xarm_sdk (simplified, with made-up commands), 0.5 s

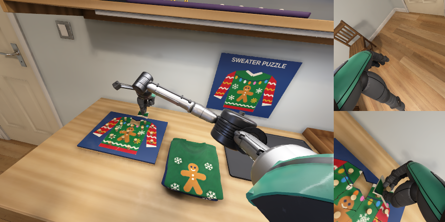R 666 -298 100, 0 0 -100, 84 -55 0, 6, tips 15 37 124, 23 57 125, 7 58 125, -9 40 63, -21 39 56. L 300 520 166, 1 -1 -100, -91 -41 0, 96, tips 15 12 123, 21 -106 124, 4 -106 125, -13 -107 122, -28 -104 102. Base. Head -34 27. Camera 142 -51 495, 66 -50 -56, -55 -83 8
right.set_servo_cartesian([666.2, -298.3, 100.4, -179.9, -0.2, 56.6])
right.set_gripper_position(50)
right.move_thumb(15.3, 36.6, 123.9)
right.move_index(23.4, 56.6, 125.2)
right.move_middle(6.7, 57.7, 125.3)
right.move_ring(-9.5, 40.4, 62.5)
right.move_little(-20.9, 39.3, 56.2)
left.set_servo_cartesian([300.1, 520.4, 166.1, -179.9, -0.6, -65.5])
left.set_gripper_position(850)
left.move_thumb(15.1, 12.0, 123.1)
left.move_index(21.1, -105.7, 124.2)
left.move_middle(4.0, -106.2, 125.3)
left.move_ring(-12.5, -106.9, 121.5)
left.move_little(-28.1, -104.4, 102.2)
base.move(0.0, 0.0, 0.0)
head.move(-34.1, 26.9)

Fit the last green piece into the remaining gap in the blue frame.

right.set_servo_cartesian([696.8, -266.7, 63.6, -180.4, -0.6, 56.8])
right.set_gripper_position(0)
right.move_thumb(15.3, 39.9, 122.9)
right.move_index(23.1, 55.3, 124.7)
right.move_middle(6.6, 55.8, 123.9)
right.move_ring(-9.6, 40.6, 62.4)
right.move_little(-20.5, 39.3, 56.1)
left.set_servo_cartesian([299.9, 520.3, 166.3, -179.9, -0.7, -65.5])
